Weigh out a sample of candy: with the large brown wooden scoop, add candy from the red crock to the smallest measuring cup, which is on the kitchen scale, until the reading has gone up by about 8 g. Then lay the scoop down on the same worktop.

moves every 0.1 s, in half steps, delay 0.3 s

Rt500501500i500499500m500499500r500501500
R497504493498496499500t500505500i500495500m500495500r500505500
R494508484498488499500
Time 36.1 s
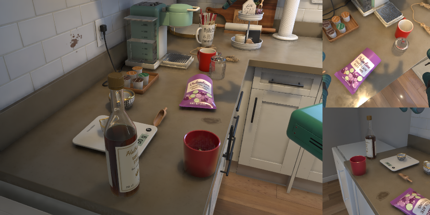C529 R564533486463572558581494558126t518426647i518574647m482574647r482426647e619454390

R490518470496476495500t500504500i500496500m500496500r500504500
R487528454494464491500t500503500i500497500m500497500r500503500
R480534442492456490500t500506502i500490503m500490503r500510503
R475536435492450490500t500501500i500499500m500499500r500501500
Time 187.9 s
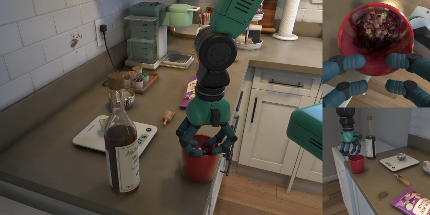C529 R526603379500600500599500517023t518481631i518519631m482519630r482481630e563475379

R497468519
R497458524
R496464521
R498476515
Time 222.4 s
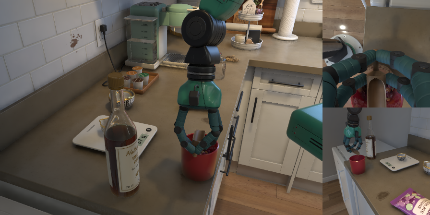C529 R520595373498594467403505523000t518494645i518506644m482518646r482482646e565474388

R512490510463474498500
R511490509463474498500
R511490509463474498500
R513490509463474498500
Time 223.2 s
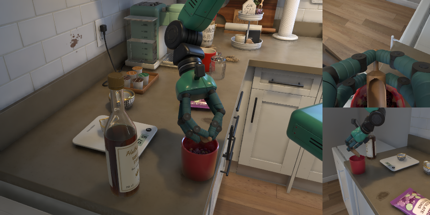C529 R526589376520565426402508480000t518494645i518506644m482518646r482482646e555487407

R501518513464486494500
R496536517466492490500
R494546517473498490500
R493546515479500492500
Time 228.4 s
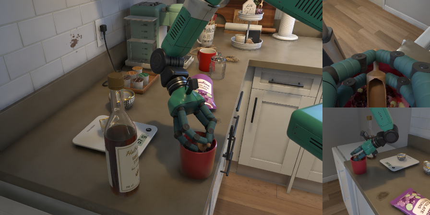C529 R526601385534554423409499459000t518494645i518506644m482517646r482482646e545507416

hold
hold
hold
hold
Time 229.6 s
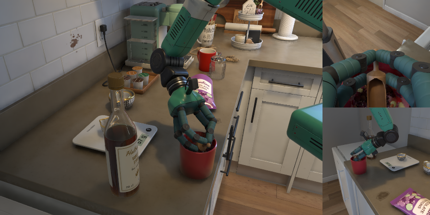C529 R526601385534554423409499459000t518494645i518506644m482517646r482482646e545507416

hold
hold
hold
hold
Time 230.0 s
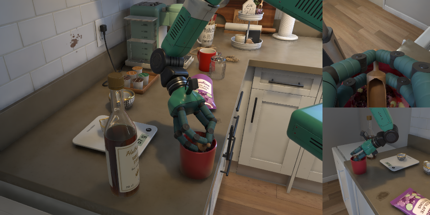C529 R526601385534554423409499459000t518494645i518506644m482517646r482482646e545507416

hold
hold
hold
hold
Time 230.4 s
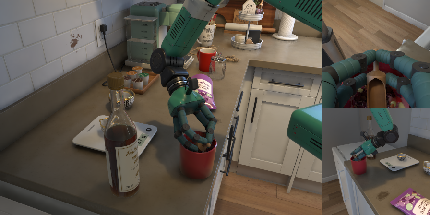C529 R526601385534554423409499459000t518494645i518506644m482517646r482482646e545507416

hold
hold
hold
hold
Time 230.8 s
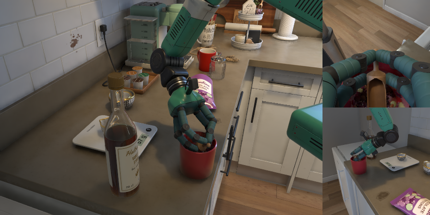C529 R526601385534554423409499459000t518494645i518506644m482517646r482482646e545507416

hold
hold
hold
hold
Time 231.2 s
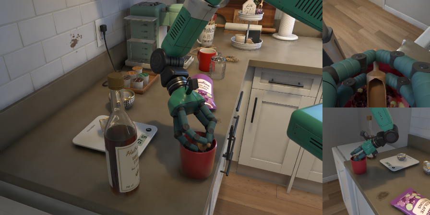C529 R526601385534554423409499459000t518494645i518506644m482517646r482482646e545507416

hold
hold
hold
hold
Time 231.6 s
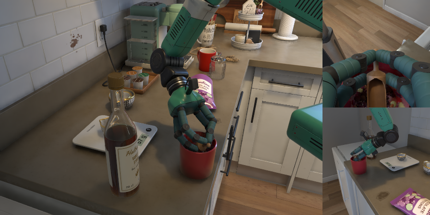C529 R526601385534554423409499459000t518494645i518506644m482517646r482482646e545507416

hold
hold
R499502502498500499500
R499504502497500498500
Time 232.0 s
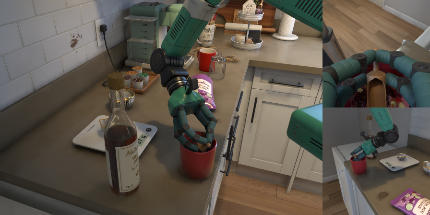C529 R526601385534554423409499459000t518494645i518506644m482517646r482482646e545507416

R498504503495500497500
R498506506495500497500
R497508508495500497500
hold
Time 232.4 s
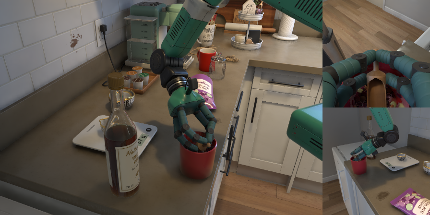C529 R526601385535552422409499458000t518494645i518506644m482517646r482482646e545507416

R496506507
R495504508
R496506510
R496506510498502499500
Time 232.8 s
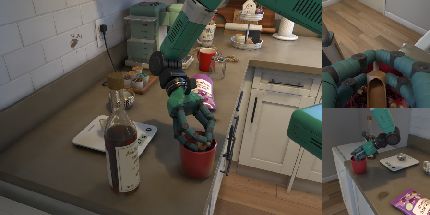C529 R526601385536549421409499458000t518494645i518506644m482517646r482482646e544510417

R497504508
R497502508
R497504508
R497506508
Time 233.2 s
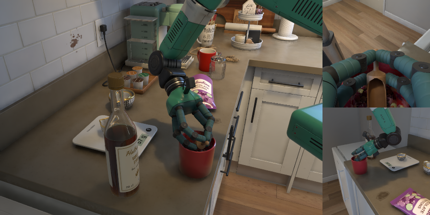C529 R525601386536549420409499459000t518494645i518506644m482517646r482482646e544510418

R497504508498500499500
hold
R498502506
hold
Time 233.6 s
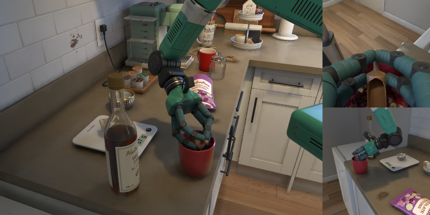C529 R525601387535548420409499459000t518494645i518506644m482518646r482482646e544511418

hold
hold
hold
hold
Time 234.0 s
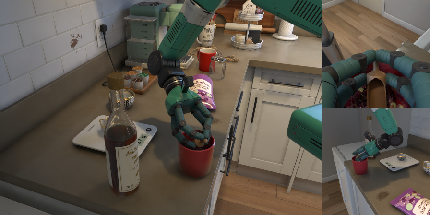C529 R524601388536548420409499459000t518494645i518506644m482518646r482482646e544511419

hold
hold
hold
hold
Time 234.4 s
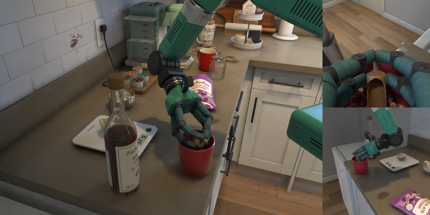C529 R524601388536548420409499459000t518494645i518506644m482518646r482482646e544511419

hold
hold
hold
hold
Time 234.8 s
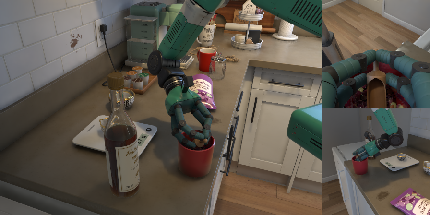C529 R524601388536548420409499459000t518494645i518506644m482518646r482482646e544511419

hold
hold
hold
hold
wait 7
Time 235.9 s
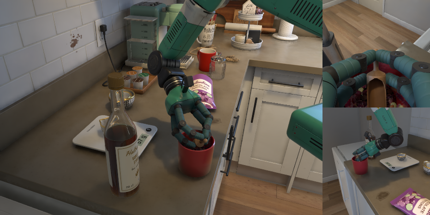C529 R524601388536548420409499459000t518494645i518506644m482518646r482482646e544511419

hold
hold
hold
hold
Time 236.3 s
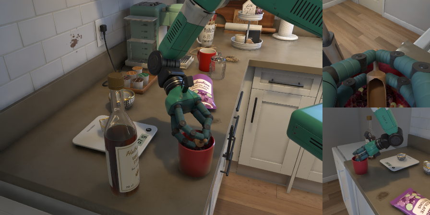C529 R524601388536548420409499459000t518494645i518506644m482518646r482482646e544511419

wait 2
R500504500508500503500
R500504500516500505500
R501504498524500511500
R500502496530500512500
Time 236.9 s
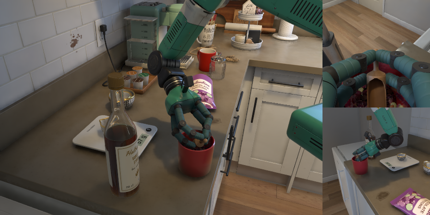C529 R524601388536548420409499459000t518494645i518506644m482518646r482482646e544511419

R503500492532500513500
R505498489532500513500
R505492489532500513500t500505498i500492497m500487495r500513495
R505488489531500515500i500491496m500486495r500514495
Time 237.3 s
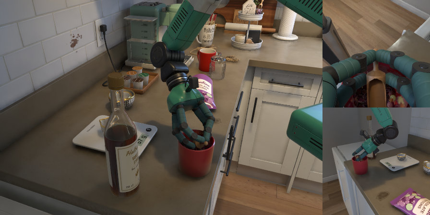C529 R525602387531564430409500459000t518495645i518506644m482518646r482482646e546503414

R506486487529498514500t500506497i500490495m500485494r500516494
R507486485526500512500
R507486485521500508500
R506486483519500507500i500490495
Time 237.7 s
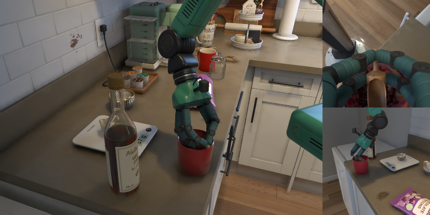C529 R526601385524581446409499459000t518494645i518506644m482518646r482481646e552491406

R507492481522500510500
R510496478529500511500
R505496477529508511500
R498496480527516510500
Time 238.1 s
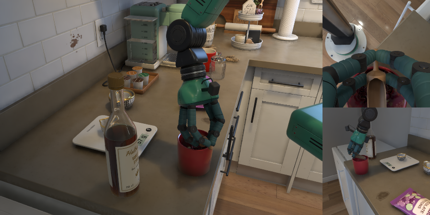C529 R527598382518590460409500458000t518494645i518506644m482518646r482482646e558482398

R495496482523520508500
R492494483522522507500
R492496486520520506500
R496496488514514504500
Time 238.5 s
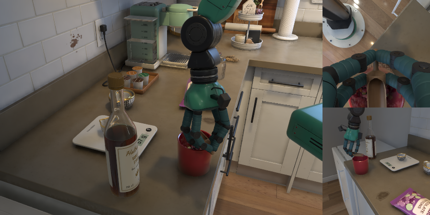C529 R527598379508597478406500465000t518494645i518506644m482518646r482482646e564475388

R497498493508508503500
hold
hold
hold
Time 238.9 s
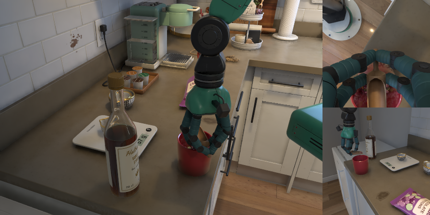C529 R526597376503599490403500477000t518494645i518506644m482518646r482482646e567472382

hold
hold
hold
hold
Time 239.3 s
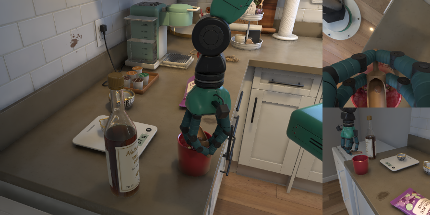C529 R526597376502600490402500478000t518494645i518506644m482518646r482482646e567472381

hold
hold
hold
R499498502493502500500
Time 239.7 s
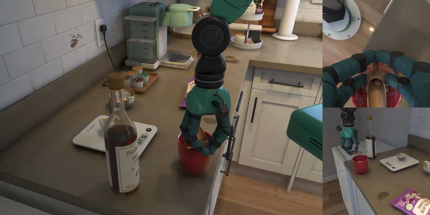C529 R526597376502600490402500478000t518494645i518506644m482518646r482482646e567472381

R499494502485504498500
R498492503478504498500
R495490504473506497500
R495488504472508496500
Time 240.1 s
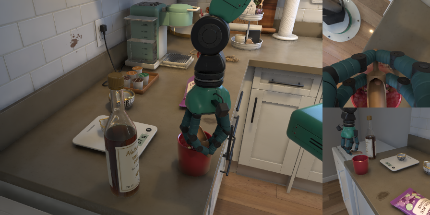C529 R526597376503599487402500479000t518494645i518506644m482518646r482482646e567472382

R495488504470508495500
R497490505469506497500
R497490505471506498500
R495490504471508498500
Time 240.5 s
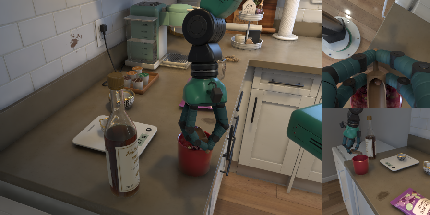C529 R525594376504595468401499484000t518494645i518506644m482518646r482482646e566473388

R496490502470508495500
R496490502470508495500
R495490504471506498500
R496492502475506498500
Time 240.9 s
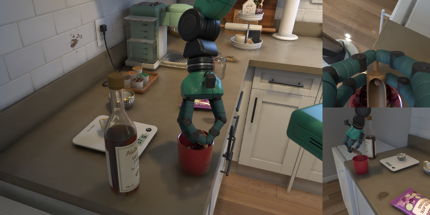C529 R524592376504585448401498490000t518494645i518506644m482518646r482482646e564476396

R498494503482504498500
R498496515491502499500
R499500523
R501500506
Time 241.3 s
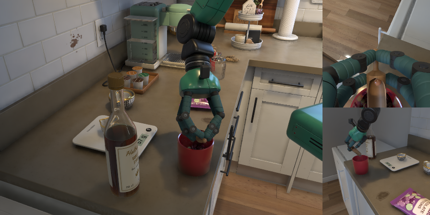C529 R523590376503573432400499495000t518494645i518506644m482518646r482482646e561480404

R502500482
R501500479
hold
hold
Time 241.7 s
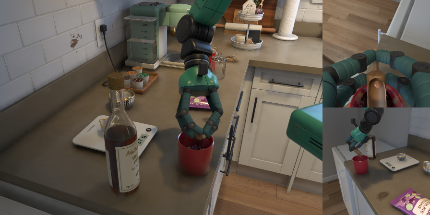C529 R523589378503572430400499495000t518494645i518506644m482518646r482482646e561482406

hold
hold
hold
hold
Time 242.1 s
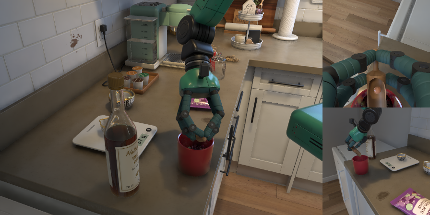C529 R523589376503572430400499495000t518494645i518506644m482518646r482482646e561481405

R498500499506502499500
R498500496513506499500
R495500492523508501500
R492500490533510500500
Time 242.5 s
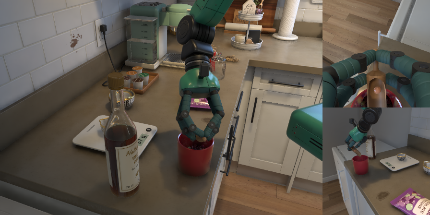C529 R523589376503572431400499495000t518494645i518506644m482518646r482482646e561481405

R482500495539510499500
R467498507538508500500
R446494529526500500500
R429492548512494500500
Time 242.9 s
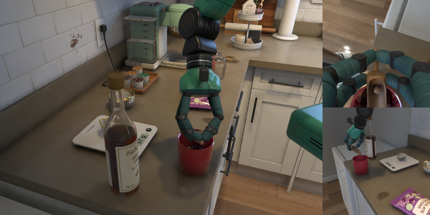C529 R522590375499584446400500501000t518494645i518506644m482518646r482482646e564477399

R420492556504492500500
R416494558503492499500
R413498554
R411504550502502501500
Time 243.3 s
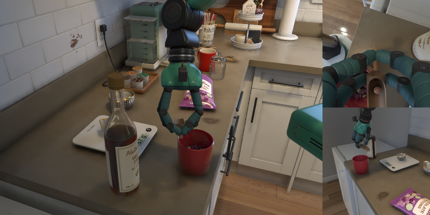C529 R511589381499591459400500501000t518494645i518506644m482518646r482482646e563477395

R412510546502510501500
R410516540502516501500
R408522534502522501500
R406528528502528501500
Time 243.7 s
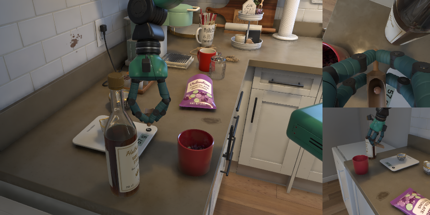C529 R490589394500592461400500499000t518494645i518506644m482518646r482482646e553488401

R407532524502532501500
R409534520502534501500
R420532518501530503500
R434526515501526503500
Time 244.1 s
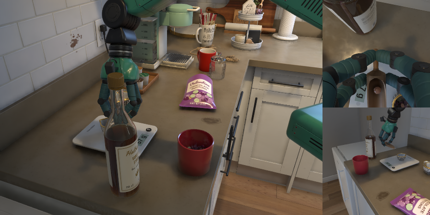C529 R471594401494592462401501517000t518494645i518506644m482518646r482482646e542504405

R453516510501518503500
R471510505501512503500
R485504502
hold
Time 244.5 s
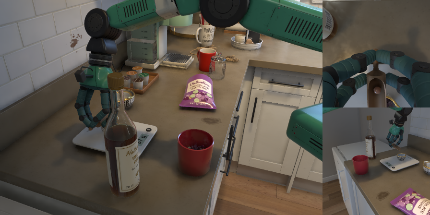C529 R455600405487593465407500537000t518494645i518506644m482518646r482482646e535523406

hold
hold
hold
hold
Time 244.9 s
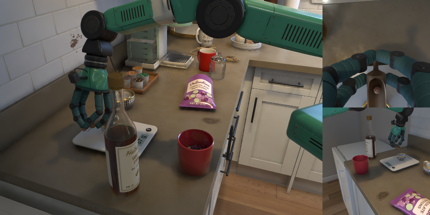C529 R452601405485593466408500540000t518494645i518506644m482518646r482482646e533529406

R502500504493500503500
R505500508484500506500
R508498514475500510500
R509498515468500513500
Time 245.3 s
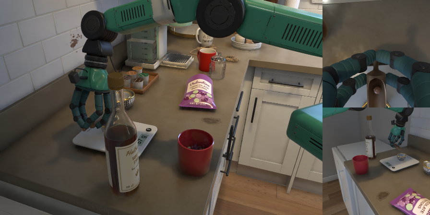C529 R452600405484592465408499540000t518494645i518506644m482518646r482482646e533528406

R508494517467500515500
R508492517467500515500
R508488517467500515500
R508484517467500515500
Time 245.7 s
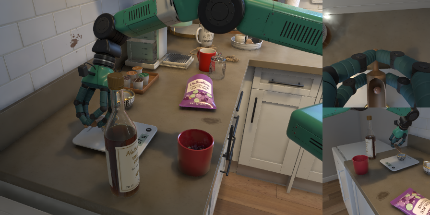C529 R453600407477582448408500540000t518494645i518506644m482518646r482482646e535528413

R507482519469500516500
R508486517471500515500
R508490517474500512500
R508492517474500512500
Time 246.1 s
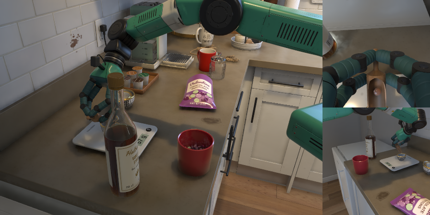C529 R454596410469565430408500540000t518494645i518506644m482518646r482482646e538531421

R506496516476498511500
R506498516481500507500
R505498508488500504500
hold
